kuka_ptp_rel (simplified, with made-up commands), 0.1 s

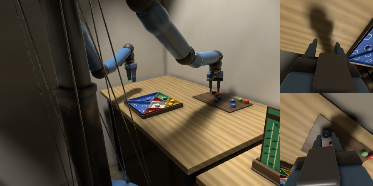R joints 13 40 45 5 -76 -26, 678 -337 42, 17 4 -98, 21 -98 0, 35. L joints 0 19 93 0 -112 -26, 541 219 108, 0 0 -100, -43 -90 0, 60. Torso joints 716. Base. Camera -586 -640 485, 77 55 -33, 55 -83 -9

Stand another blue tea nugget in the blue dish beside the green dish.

R: PTP_REL {A1 0.02, A2 0.29, A3 -1.29, A4 0.03, A5 1.00, A6 -0.10}
